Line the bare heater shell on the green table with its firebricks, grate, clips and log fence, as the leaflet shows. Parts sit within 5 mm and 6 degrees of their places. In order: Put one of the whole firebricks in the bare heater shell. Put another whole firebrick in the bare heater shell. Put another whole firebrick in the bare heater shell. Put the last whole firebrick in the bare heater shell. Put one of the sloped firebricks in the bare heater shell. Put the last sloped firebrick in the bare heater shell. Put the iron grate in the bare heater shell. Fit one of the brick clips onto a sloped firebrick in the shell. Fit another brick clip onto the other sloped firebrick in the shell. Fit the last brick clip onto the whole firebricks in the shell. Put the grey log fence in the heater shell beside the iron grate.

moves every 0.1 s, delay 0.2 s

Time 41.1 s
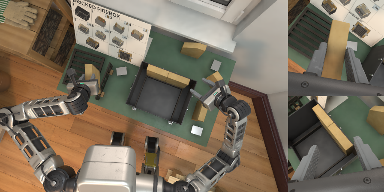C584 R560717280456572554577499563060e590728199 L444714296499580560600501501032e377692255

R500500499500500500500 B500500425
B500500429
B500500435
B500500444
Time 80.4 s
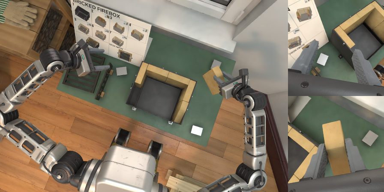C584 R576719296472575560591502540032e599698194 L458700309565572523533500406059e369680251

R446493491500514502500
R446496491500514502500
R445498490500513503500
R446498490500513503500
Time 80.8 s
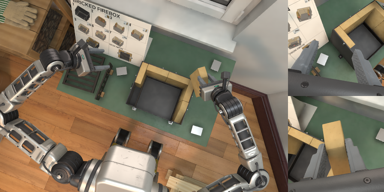C584 R554714293483575564598503522032e597696199 L458700309565572523533500406059e369680251

R446499490500513502500
R446499491500514502500
R446499490500514502500
R446499490500514503500
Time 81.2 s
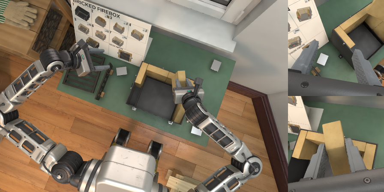C584 R531715289494574567600506502032e588695213 L458700309565572523533500406059e369680251

R446498489500513502500
R446499489500513502500e449490536
R447499490501513502500e449477530 Le500500500
R451498490501512502500e450468523
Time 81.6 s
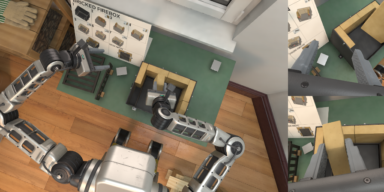C584 R508715285506575566598508482032e568692230 L458700309565572523533500406059e369680251

R464497492501509501500e460469514
R478498494500506501500e476477506
R491498498500503501500e488487502
R498498499e497495500
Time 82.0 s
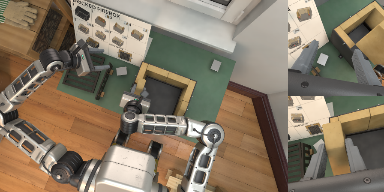C584 R489716281516574565594510467032e551681237 L457700309565572523533500406059e369680251

Re500499500
hold
hold
R499507499501501500500
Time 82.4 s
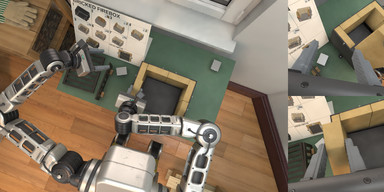C584 R488716281516574565593510465032e551680237 L458700309565572523533500406059e369680251

R499516499
R499522500501500500500
R499523501501500500500
R500524501
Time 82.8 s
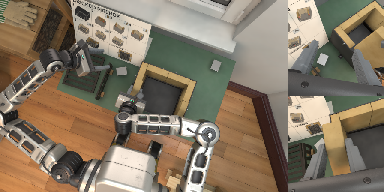C584 R488721281517574566593510464032e550683237 L458700309565572523533500406059e369680251

R499525501501500499500
R499528501
R498533500501500500500
R499536500
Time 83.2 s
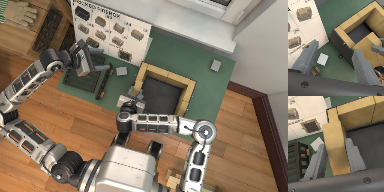C584 R488734282518573567593510464032e549689238 L458700309565572523533500406059e369680251

R499535500e496516500
R499528500e495513500
R499521500e496509500
R500516500501500500500
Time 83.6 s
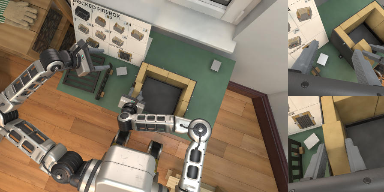C584 R487750282518572567593510464032e548697238 L458700309565572523533500406059e369680251

R500514499
R500511499
R500510500
R500504500
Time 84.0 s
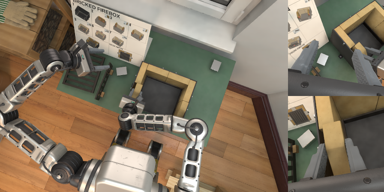C584 R487757282518572567593510464032e547701237 L458700309565572523533500406059e369680251

hold
hold
R500501499501500500514 L497504501500495500500
R500499500500500500504 L493509503500489500500
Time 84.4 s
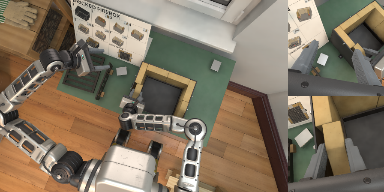C584 R487759283518572567593510464032e547701237 L458700309565572523533500406059e369680251

R499492499500500500500 L488516505500482501500
R497482500501499500493 L484522507499476501503
R505474499500498500500 L482524507499473500500
R513466499500495500504 L481524507500471500497
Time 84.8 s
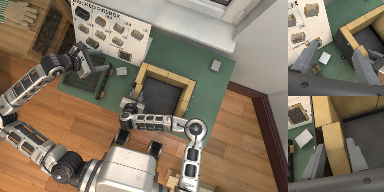C584 R487756283518572567593510464036e547700237 L454705310559573535551500414059e366683247

R525464497500490499500 L480525507499470501500
R536463496500486498503 L480525506499470501497
R542464495499483498500 L480526506499471501500
R543466495499482498504e559473462 L479526506499471500500
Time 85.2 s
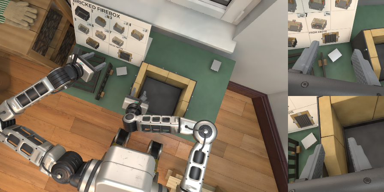C584 R497740282510571569597509478045e562690233 L444717314535574557585500448056e364685245

R543466495500482498500e554473455 L479526505499470500500
R544466495500483498504e549479449 L479525504499470500500e509497514
R544466494500482498500 L479525504499470500500
R544466494500482497503 L479524504499470500503
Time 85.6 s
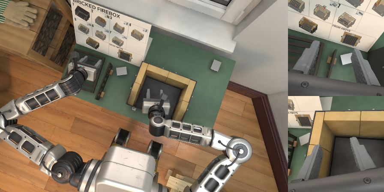C584 R513727280495572570600506501053e586679214 L437727316512575565599499483056e366685248

R544466494500482497500 L479526503498470500500
R543465495501482498503 L479526502498470500495
R543466495501482498500 L479526501499470500500
R540469494501484498500 L479526501499471500493
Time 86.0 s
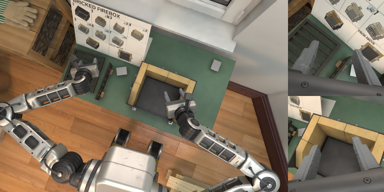C584 R532712277479572566596503527059e599676191 L428738317483576563596499527059e372686256

R529477495501487498500 L480526501499471499500e517504515
R518486497500491499500 L480526500499470499500e518505515
R509494499 L481525500499470499500e517506514
R503498500500499500504 L482525500499471499500
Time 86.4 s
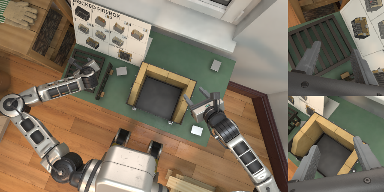C584 R547700275467571562588500547059e603677181 L419749317459577548575499566052e379688262

L483523500499473499500
L485521499499476499503
L490515499500483499500
L494509499500490500495
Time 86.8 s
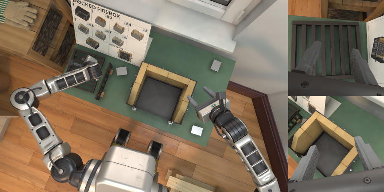C584 R548699275466571561587500549063e603677181 L411760317444578526542500591052e385692267

hold
R500501500500500500503
hold
R500500500500500500495
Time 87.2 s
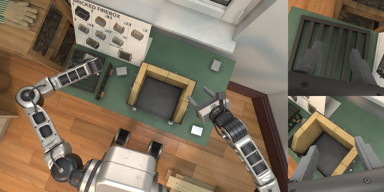C584 R548699275466571561587500549063e603677181 L409763317441579518529500596050e387694268

hold
hold
L498511501
L497523502
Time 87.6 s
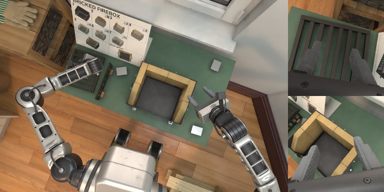C584 R548699275466571561587500549060e603677181 L409763317441579518530500596050e387694268

L496533502
L495537502
L495539503
L495538503e512515504
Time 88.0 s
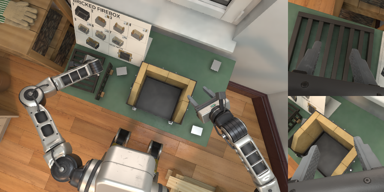C584 R548699275466571561587500549060e603677181 L407774318441579518530500596050e389699269

L497532502e510511503
L499525500
L500519499
L500514500
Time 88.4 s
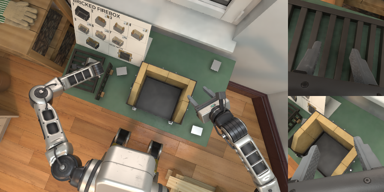C584 R548699275466571561587500549060e603678181 L405789319441579518530500596050e394705270

L500508500
hold
L500500500
L499499500500500500460
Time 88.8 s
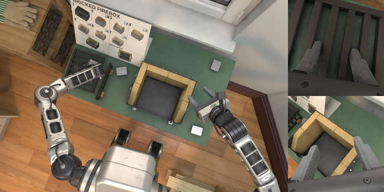C584 R548699275466571561587500549060e603677181 L405794319441579518530500595050e395707270

L500499500500500500460
L500500500500500500460
L500500500500500500490
L500500500500500500490
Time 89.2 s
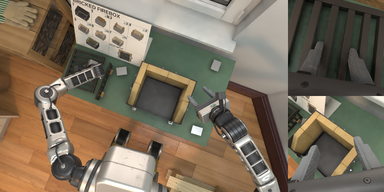C584 R548699275466571561587500549060e603677181 L405794319441579519530500595043e395707270

L500500500500500500490
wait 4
L500489500
L501477500
L504459500501501500500
L510445500502503501500
L517441498502506501500
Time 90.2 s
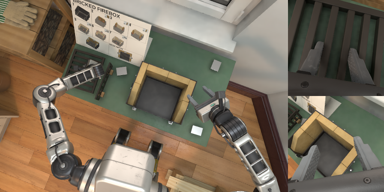C584 R548700275466572561587500549060e603678181 L405790318442580517530501595043e392704269

L524439494501509501490
L528459490500513501467e495481499
L499503501500499500500e500500500
hold
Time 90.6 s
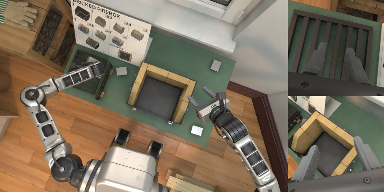C584 R548699275466571561587500549060e603677181 L413766317444579525540499592016e387694268

hold
L501500499
hold
L500502499500500500540
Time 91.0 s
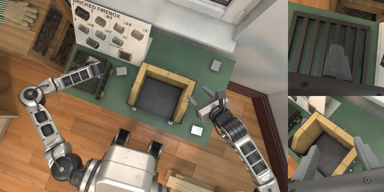C584 R548699275466571561587500549060e603678181 L411769317443579523537499593000e388696268

L498507500500500500540
L497514500500500500540
L495523500499499500513
L493530500
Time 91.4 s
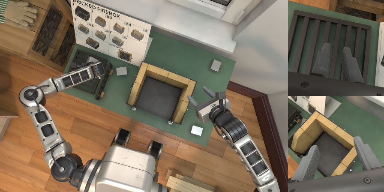C584 R548699275466571561587500549060e603678181 L411771317443579523537499593046e388697268

L493533499500498501500
L494532499
L496527500500499500500
L498521500
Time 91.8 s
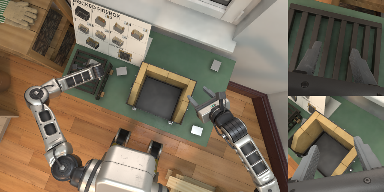C584 R548699275466571561587500549060e603678181 L408784317442578521535500594050e391703269

L500515500
L501512500
L501508500
hold
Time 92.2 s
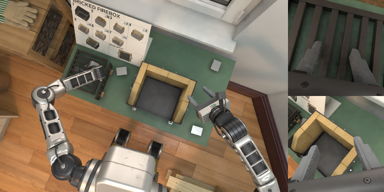C584 R548699275466571561587500549060e603678181 L407792317442579521534500594050e394707269

hold
L499500500500500500460
L499500500500500500460
L500500500500500500460
hold
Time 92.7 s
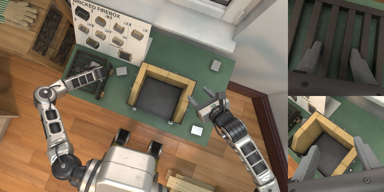C584 R548699275466571561587500549060e603678181 L407794317442579521534500594050e394708269

L500500499500500500490
L500500499500500500490
L500500499500500500490
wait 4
L500494499
L500488499
L500481500
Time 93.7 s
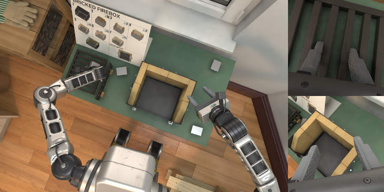C584 R548699275466571561587500549060e603678181 L408794317442579521534500594043e394707269

L501475502
R501499498 L502476502
L502481501
L503481500
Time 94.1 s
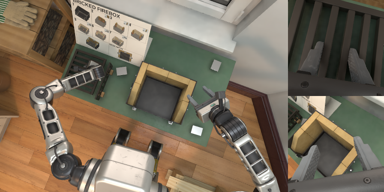C584 R548699275466572561587500549060e603678181 L407788317443579521535500594043e391705269

hold
hold
L501493499
L501491499
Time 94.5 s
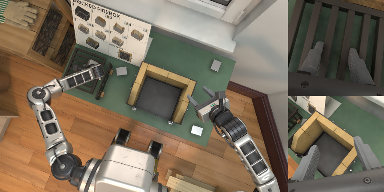C584 R548699275466572561587500549060e603677181 L408786317443579521534500594043e390703268

L503484499
L505475499501501502500e498489501
L508463498501503502500e495484500
L512454495500504501500e492482498
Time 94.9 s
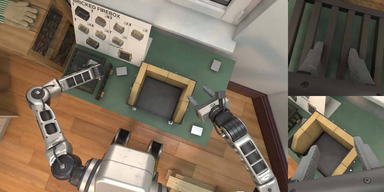C584 R548699275466572561587500549060e603677181 L408782317443579521535500594043e389702268

L521450492500508501500e494480499
L531450490501512501500e499483501
L540455487501516501500e503486503
L545460486501517500500e508486506
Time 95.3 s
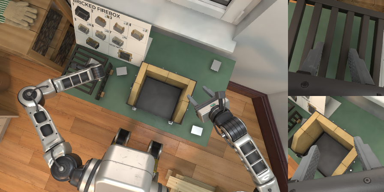C584 R548699275466572561587500549060e603677181 L416765314445579528546501589043e387695268

L547466483500518501500e514489509
L547480483499520499467e515491509
L544490484498520499500e517494509
L490503503500496500500
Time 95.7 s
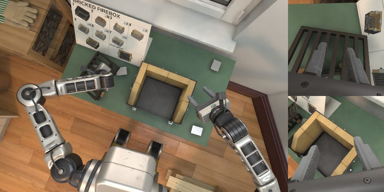C584 R548699274466571561587500549060e603677181 L435751308455578542568500573028e392690271

L472506509501487501500
hold
hold
hold
